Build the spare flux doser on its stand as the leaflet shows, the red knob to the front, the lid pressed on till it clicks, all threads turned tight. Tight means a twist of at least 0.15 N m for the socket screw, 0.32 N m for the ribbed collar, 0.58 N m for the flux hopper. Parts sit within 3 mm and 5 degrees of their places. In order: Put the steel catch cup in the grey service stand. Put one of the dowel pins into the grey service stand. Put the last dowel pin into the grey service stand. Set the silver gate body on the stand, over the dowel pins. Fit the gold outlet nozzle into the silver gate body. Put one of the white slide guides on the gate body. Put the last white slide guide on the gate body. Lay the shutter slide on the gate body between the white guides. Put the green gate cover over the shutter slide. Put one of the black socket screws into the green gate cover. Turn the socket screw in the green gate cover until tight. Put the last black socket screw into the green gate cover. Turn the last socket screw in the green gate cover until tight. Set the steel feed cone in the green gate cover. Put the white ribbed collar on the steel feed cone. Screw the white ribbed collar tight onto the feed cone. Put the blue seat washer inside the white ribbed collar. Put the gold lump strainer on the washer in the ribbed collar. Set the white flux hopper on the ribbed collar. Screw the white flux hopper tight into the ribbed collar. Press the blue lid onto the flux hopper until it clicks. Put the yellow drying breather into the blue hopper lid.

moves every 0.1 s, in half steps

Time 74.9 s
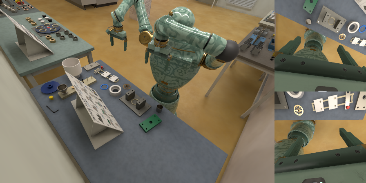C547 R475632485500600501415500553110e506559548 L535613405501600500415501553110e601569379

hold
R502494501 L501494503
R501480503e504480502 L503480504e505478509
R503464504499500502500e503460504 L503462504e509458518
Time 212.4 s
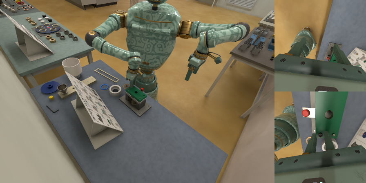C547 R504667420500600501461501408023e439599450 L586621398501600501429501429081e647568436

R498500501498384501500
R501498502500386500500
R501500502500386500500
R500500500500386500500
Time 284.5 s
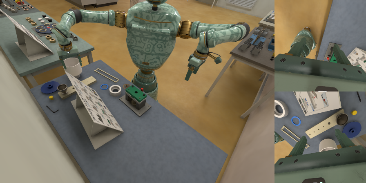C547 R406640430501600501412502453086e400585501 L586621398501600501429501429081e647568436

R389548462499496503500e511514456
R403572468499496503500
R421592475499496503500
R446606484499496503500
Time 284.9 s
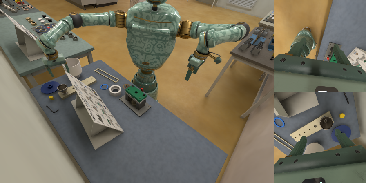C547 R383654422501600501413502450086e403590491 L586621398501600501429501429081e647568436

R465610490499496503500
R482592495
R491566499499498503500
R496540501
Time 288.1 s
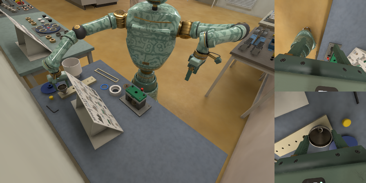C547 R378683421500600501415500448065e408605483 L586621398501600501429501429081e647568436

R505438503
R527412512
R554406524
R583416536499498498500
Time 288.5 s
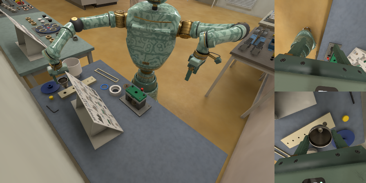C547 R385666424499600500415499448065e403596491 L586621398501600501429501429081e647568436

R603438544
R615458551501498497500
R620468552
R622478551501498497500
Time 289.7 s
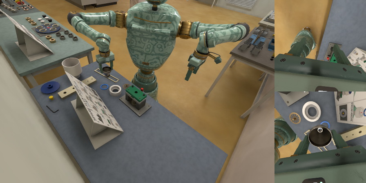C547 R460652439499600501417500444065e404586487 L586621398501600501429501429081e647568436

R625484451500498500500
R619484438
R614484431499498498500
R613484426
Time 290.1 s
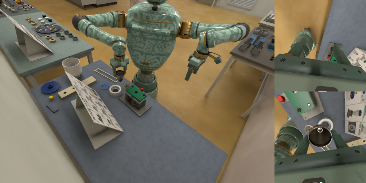C547 R484649426499600501418500443065e421582463 L586621398501600501429501429081e647568436

R608486425497498499500
R608492425497498499500
R604496431497498499500
R583506446
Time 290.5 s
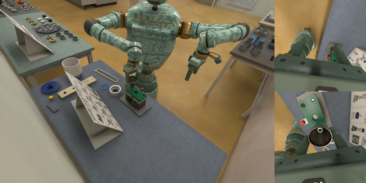C547 R503648412499600501418500442065e442581448 L586621397501600501429501429081e647568436

R557512463
R528510483
R511502494
hold
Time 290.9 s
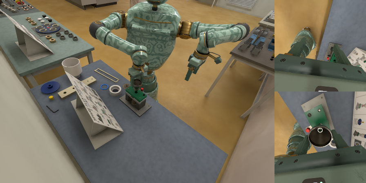C547 R510650407499600500418499442065e450583444 L586621398501600501429501429081e647568436

hold
R500512500
R500526500
R500528500
R500522500
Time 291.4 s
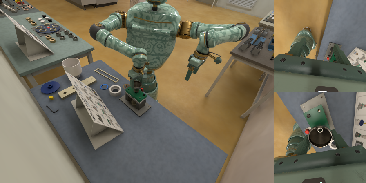C547 R510654407499600500418500442065e450586444 L586621397501600501429501429081e647568436

R501522502
R501524502
R501514502
hold
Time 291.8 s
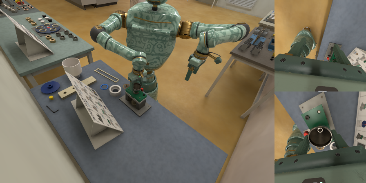C547 R510659407499600500418499442065e450589444 L586621398501600501429501429081e647568436

hold
R501500502499498498516
hold
R501500502500500500500
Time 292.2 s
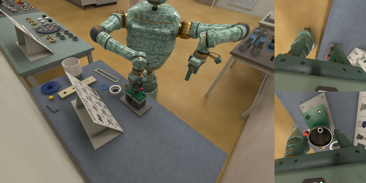C547 R510659407500600500419500441081e450589444 L586621398501600501429501429081e647568436

hold
R500484500
R500460500500498500500
R495436504500492500500
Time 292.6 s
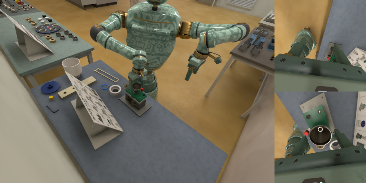C547 R511656407499600500419499441081e450587444 L586621398501600501429501429081e647568436

R485422511500482500500
R469440521502474499500
R452482532502468499500
R436526542500460500500
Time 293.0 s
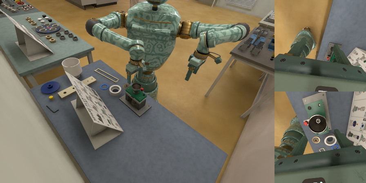C547 R505645411500600500430500429081e443581448 L586621398500600501429501429081e647568436

R427558547500452500500
R422574551501446502528
R420578553501442502500
R420578553501442502500
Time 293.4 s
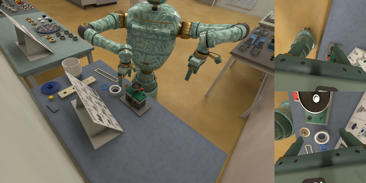C547 R489659421500600500462500408109e427593457 L586621398500600501429501429081e647568436

R422580552500444500500
R427584549500448500500
R440588541501454502500
R459578528501464502500
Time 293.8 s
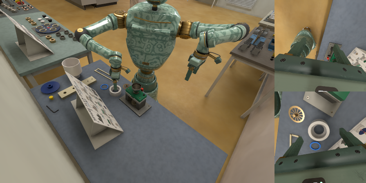C547 R476674430500600500494500400109e416606471 L586621398501600501429501429081e647568436

R478560516500478500500
R491534505500490500500
R496514501
hold
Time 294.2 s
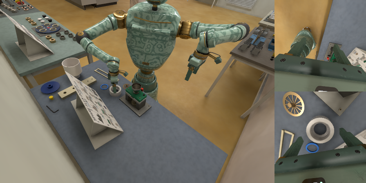C547 R471685432500600500509500400109e415611474 L586621398501600501429501429081e647568436

R501500502500500500500
hold
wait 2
R502522499
R502546499
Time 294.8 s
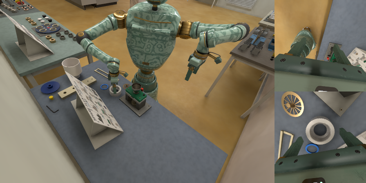C547 R471688432500600501509501400109e415612474 L586621398501600501429501429081e647568436

R500550500
R500536500
R500520500
R501506502
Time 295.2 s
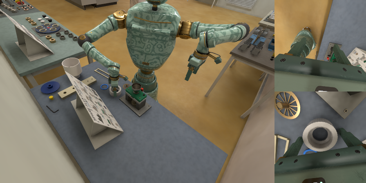C547 R471695432500600501509501400109e417616474 L586621398501600501429501429081e647568436

hold
R500498500498500501460
R500500500500500500460
R501500502500500500460
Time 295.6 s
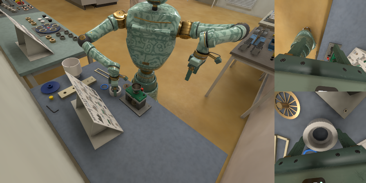C547 R471695432500600500509500400090e417616474 L586621398501600501429501429081e647568436

R501500502500500500490
R501500502500500500490
R501500502500500500490
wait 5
R498500501
hold
hold
R500502500
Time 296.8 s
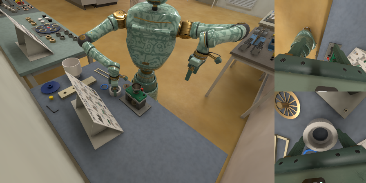C547 R471695432500600500509500400091e417617474 L586621398501600501429501429081e647568436

hold
hold
R500494500
R500488500
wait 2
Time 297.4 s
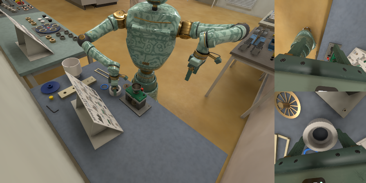C547 R471693432500600500509500400091e416616474 L586621398501600501429501429081e647568436

R501498502
hold
R500496500 L501498502
R500486500e502494508 L501486502e500496500
R500468500e506480511 L501470502e500488500
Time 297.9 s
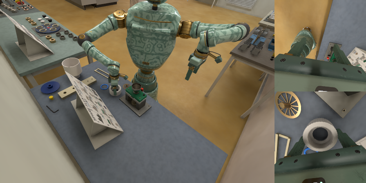C547 R471692432500600500509500400091e416615474 L586620398501600501429501430081e647568436

R501454502e506464513 L501454504e500478500
R501446502e506458511 L501448504e499470503
R501446502e504458511 L501448502e497466503
R500454500e506462511 L499456498e496468501
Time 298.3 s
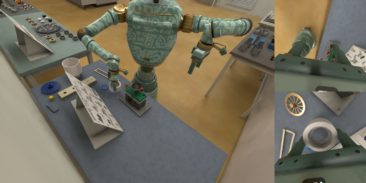C547 R471681432500600500509500400091e417607477 L586609398501600501429501429081e647562436

R500472500e509470510 L499472498e496472501
Re509486508 Le497486499
hold
hold
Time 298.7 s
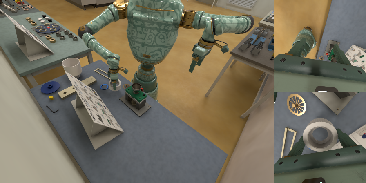C547 R472679432500600500509500400091e419604478 L586607398501600501429501430081e646559436

hold
hold
B499500500
R501498502 B492504499
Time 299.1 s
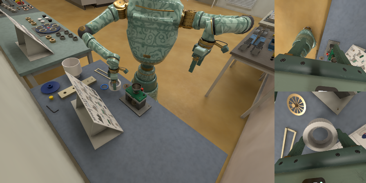C547 R471678432500600500509500400091e419604479 L586606398501600501429501430081e646559436

B481511498
B471517497
B465519496
B465519496
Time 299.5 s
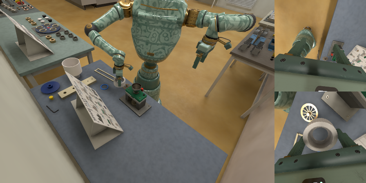C547 R479678442500600500508500400091e427604488 L594606406500600501429501430081e654559444

B472516496
R497500499 B483509498
hold
hold
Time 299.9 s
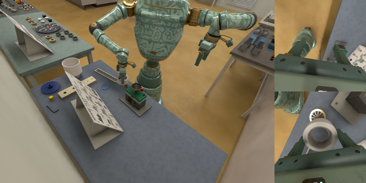C547 R485678449500600500508500400091e433604496 L599606413500600501428501431081e660559450

hold
hold
hold
R502472499500490500500 L482512523520484504469
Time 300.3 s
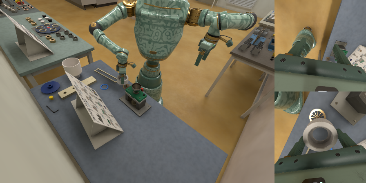C547 R485678449500600500508500400091e433604496 L599606413500600502429501430081e660559450

R503444495500478500500 L460528545545468508500
R509414482500460500500 L444534565570450506500
R519396470500446500500 L438532578586440498500
R534394450500434500500 L437522581594436489500
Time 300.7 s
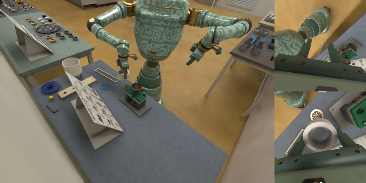C547 R486663446500600500533500406091e432596492 L589612425492590542453534419050e653565443

R543402435501426502500 L437510576595438480500
R550410422501422502500 L439500569597442469500
R551416421500424500500 L444492559597448461500
R551422421499430498500 L445486550596454455500
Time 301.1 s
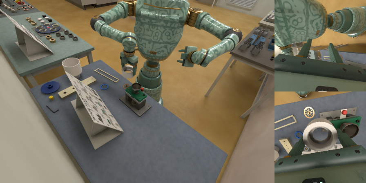C547 R497642429500600501581501441091e442587479 L575613440477542588502590457050e644577437

R549434426500438500500 L448482541597462450500e471560491
R541472442498452501500 L450482532600470445500
R528510459498466501500 L452482521597478444500
R514532478497478499500 L453484512598484441500
